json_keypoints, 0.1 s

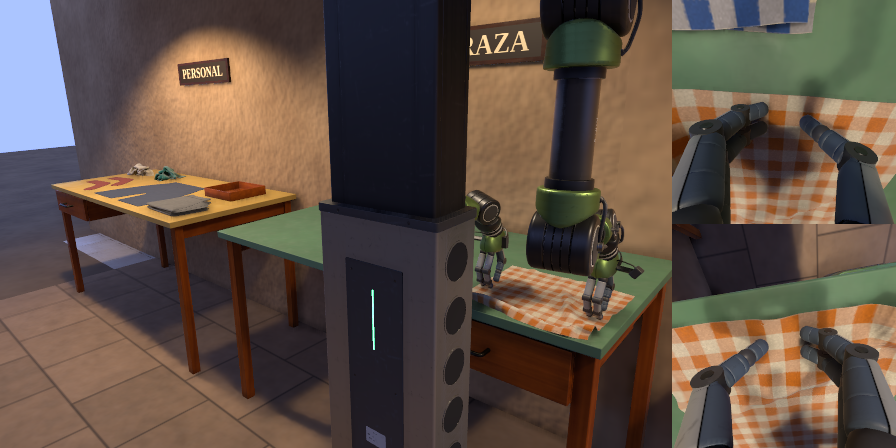R 449 -185 817, 0 0 -100, -100 7 0, 34, tips 0 -26 145, 12 26 147, -12 25 146. L 467 103 817, 0 0 -100, 100 -6 0, 34, tips 0 26 146, 12 -25 146, -12 -25 147. Base. Camera -776 -502 1355, 69 67 -26, 69 -72 -4
{"right": {"points": [448.9, -184.9, 937.5, 476.0, -186.8, 817.5, 421.9, -182.8, 817.5], "thumb": [0.0, -25.9, 145.4], "index": [11.5, 25.5, 146.7], "middle": [-11.5, 25.3, 146.4]}, "left": {"points": [467.2, 102.4, 937.4, 494.3, 101.1, 817.4, 440.2, 104.3, 817.4], "thumb": [0.0, 26.0, 145.5], "index": [11.5, -25.1, 146.4], "middle": [-11.5, -25.5, 146.6]}, "base": [0.0, 0.0, 0.000]}

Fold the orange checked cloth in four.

{"right": {"points": [448.8, -185.4, 935.1, 470.9, -186.8, 815.1, 426.6, -183.5, 815.1], "thumb": [0.0, -21.0, 145.5], "index": [11.5, 20.4, 146.7], "middle": [-11.5, 20.3, 146.4]}, "left": {"points": [467.4, 102.5, 935.7, 489.5, 101.5, 815.7, 445.2, 104.1, 815.7], "thumb": [0.0, 21.0, 145.5], "index": [11.5, -20.1, 146.4], "middle": [-11.5, -20.4, 146.6]}, "base": [0.0, -0.1, 0.000]}
